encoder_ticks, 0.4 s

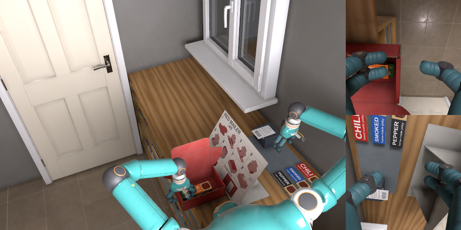R joints 117 103 -94 113 107 -86 -72, 396 -391 279, 14 1 -99, -27 96 -3, 61, tips 0 -40 146, 12 38 146, -12 39 146. L joints 117 58 -108 119 102 -62 -11, 384 129 130, 1 0 -100, -4 100 0, 42, tips 0 30 129, 12 -29 131, -12 -29 131. Torso joints 478. Base. Camera -496 341 1389, 75 -18 -64, -30 -95 -8
3378,3218,980,3339,3270,1068,1226,61,0,-40,146,12,38,146,-12,39,146,3378,2709,823,3406,3211,1347,1928,42,0,30,129,12,-29,131,-12,-29,131,478,0,0,2048

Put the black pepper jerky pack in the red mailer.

3258,3227,929,3381,3204,1188,1295,62,0,-40,146,12,38,146,-12,38,146,3378,2709,823,3407,3211,1347,1929,42,0,30,129,12,-29,131,-12,-29,131,478,0,0,2048
